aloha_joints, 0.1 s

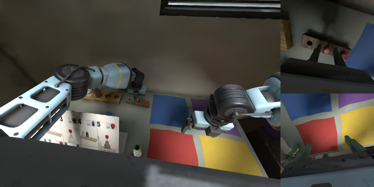R joints 126 49 -122 134 -91 69 -98, 330 -204 983, 0 0 -100, 0 -100 0, 110. L joints 98 8 -114 54 101 -65 44, 578 93 843, -1 -1 -100, -1 -100 1, 41. Torso joints 486. Base. Head 8 48. Camera 132 11 1407, 66 9 -74, 14 -99 0
[1.708, 0.145, -1.998, 0.939, 1.755, -1.136, 0.772, 0.37, 2.201, 0.849, -2.122, 2.342, -1.584, 1.211, -1.711, 1.00, 0.486, 0.000, 0.000, 0.000, 0.139, 0.836]

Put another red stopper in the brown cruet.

[1.709, 0.145, -1.998, 0.939, 1.755, -1.136, 0.772, 0.00, 2.201, 0.849, -2.122, 2.342, -1.584, 1.211, -1.711, 1.00, 0.486, 0.000, 0.000, 0.000, 0.139, 0.836]
